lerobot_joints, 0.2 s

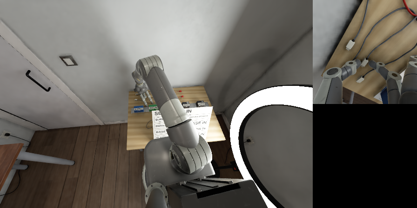R joints -14 67 0 74 -11 45 155, 689 157 24, 0 0 -100, -89 -46 0, 21, tips 0 -23 176, 30 122 159, 0 21 178, -30 124 157. Torso joints 886. Base. Camera 8 144 941, 52 -10 -85, -19 -98 0
{"j1.pos": -14.3, "j2.pos": 67.5, "j3.pos": -0.3, "j4.pos": 74.0, "j5.pos": -11.4, "j6.pos": 44.8, "j7.pos": 155.1, "grip.pos": 14, "thumb_x.pos": 0.0, "thumb_y.pos": -23.5, "thumb_z.pos": 175.7, "index_x.pos": 30.3, "index_y.pos": 122.3, "index_z.pos": 159.2, "middle_x.pos": 0.0, "middle_y.pos": 21.0, "middle_z.pos": 178.0, "ring_x.pos": -30.3, "ring_y.pos": 124.2, "ring_z.pos": 157.5, "t1.pos": 886.0, "forward.pos": 0.0, "left.pos": 0.0, "turn_left.pos": 0.0}

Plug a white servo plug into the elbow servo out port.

{"j1.pos": -14.3, "j2.pos": 67.5, "j3.pos": -0.3, "j4.pos": 74.0, "j5.pos": -11.4, "j6.pos": 44.8, "j7.pos": 155.1, "grip.pos": 8, "thumb_x.pos": 0.0, "thumb_y.pos": -18.5, "thumb_z.pos": 175.7, "index_x.pos": 30.3, "index_y.pos": 125.3, "index_z.pos": 156.3, "middle_x.pos": 0.0, "middle_y.pos": 16.0, "middle_z.pos": 178.0, "ring_x.pos": -30.3, "ring_y.pos": 125.5, "ring_z.pos": 157.1, "t1.pos": 886.0, "forward.pos": 0.1, "left.pos": 0.0, "turn_left.pos": 0.0}
